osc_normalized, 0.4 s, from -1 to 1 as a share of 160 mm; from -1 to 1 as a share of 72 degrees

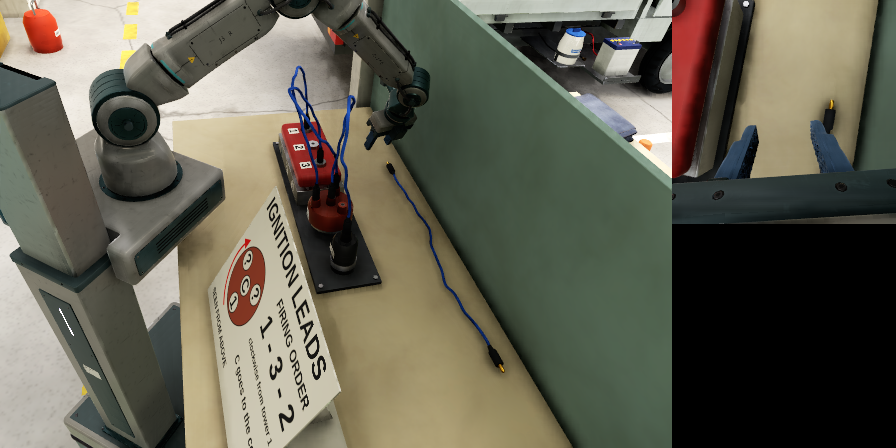R 529 -357 126, 24 35 -91, 82 -57 -1, 52. Base. Camera -521 -678 839, 68 27 -68, 43 -90 7

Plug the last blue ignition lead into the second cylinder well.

[0.256, -0.190, -0.256, 0.107, -0.133, -0.365, 0.06, 0.000, 0.000, 0.000]
